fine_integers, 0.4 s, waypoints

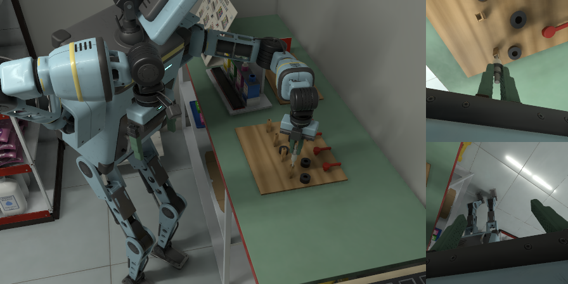R 356 -244 429, 0 0 -100, 0 -100 0, 110. L 544 212 141, 0 0 -100, 98 19 1, 13. Base. Camera 888 -787 1091, -42 62 -67, 83 56 0
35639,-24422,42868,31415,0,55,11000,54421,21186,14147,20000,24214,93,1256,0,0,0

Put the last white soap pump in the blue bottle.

35639,-24424,42866,31415,0,54,11000,54414,21187,16338,20004,24217,89,0,1,0,0
